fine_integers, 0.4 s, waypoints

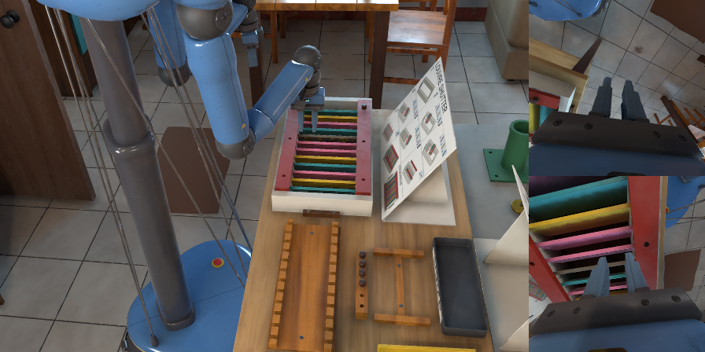R 386 -42 111, 0 -1 -100, -88 48 0, 28. L 351 331 147, 6 3 -100, 24 97 4, 20. Base. Camera -171 -1277 1118, 24 71 -66, 93 -36 -6
38586,-4168,11076,15982,-26980,89,2793,35121,33079,14690,3808,30572,539,1997,0,0,0

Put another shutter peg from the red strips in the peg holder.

41334,10353,10717,16005,-27019,-34,2793,35120,33092,14678,3809,30570,525,1997,9,-6,2
